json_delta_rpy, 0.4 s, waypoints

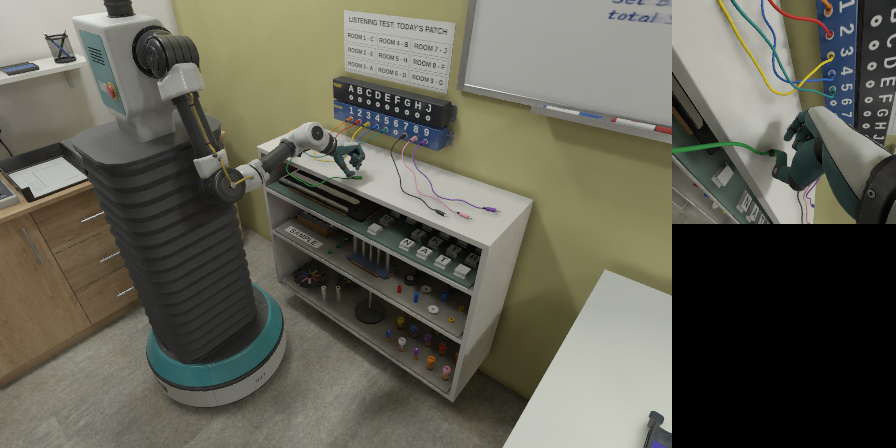R 440 -409 880, 19 -55 -81, 97 25 7, 8, tips 17 30 107, 18 64 108, 6 43 74, -10 40 66, -21 39 59. Base. Camera -493 -1199 1549, 59 56 -58, 68 -74 -3

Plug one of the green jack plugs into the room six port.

{"arm": {"position": {"x": -1.7, "y": -8.0, "z": -13.4}, "rotation": {"roll": -0.8, "pitch": 0.0, "yaw": 25.9}, "thumb": {"thumb_x": -0.5, "thumb_y": -0.3, "thumb_z": 0.0}, "index": {"index_x": 0.1, "index_y": 0.2, "index_z": 0.5}, "middle": {"middle_x": 0.0, "middle_y": 0.1, "middle_z": 0.3}, "ring": {"ring_x": 0.0, "ring_y": 0.1, "ring_z": 0.0}, "little": {"little_x": 0.2, "little_y": 0.0, "little_z": 0.1}}, "base": {"forward": 0.1, "left": 0.0, "turn_left": 0.0}}
